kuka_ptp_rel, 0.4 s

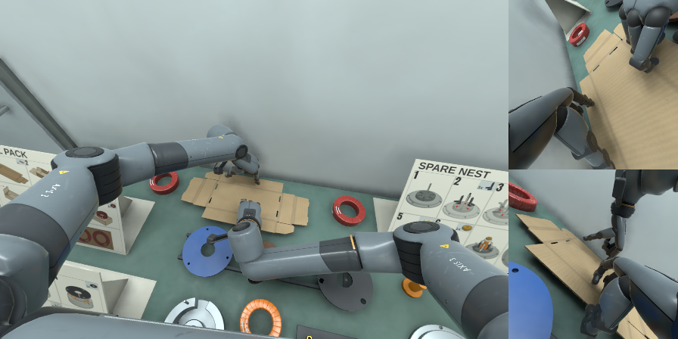R joints 45 22 -98 94 -4 -77 110, 444 67 27, 15 0 -99, 99 2 15, 23, tips 18 19 107, 26 73 109, 6 44 75, -13 40 67. L joints 57 34 -78 68 84 -44 -48, 617 100 30, 14 24 -96, -9 97 23, 71, tips 17 13 122, 29 -105 124, 6 -44 75, -13 -40 67. Torso joints 820. Base. Head 6 52. Camera 119 9 719, 61 6 -79, 10 -99 0

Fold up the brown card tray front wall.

R: PTP_REL {A1 6.51, A2 2.09, A3 -2.69, A4 4.66, A5 5.20, A6 -1.49, A7 2.65}
R: GRIP(8.2)
L: PTP_REL {A1 0.05, A2 -0.06, A3 0.00, A4 -0.05, A5 0.00, A6 -0.05, A7 0.03}
L: GRIP(71.5)
L: SET_index({index_x 1.1, index_y -1.3, index_z -1.5})
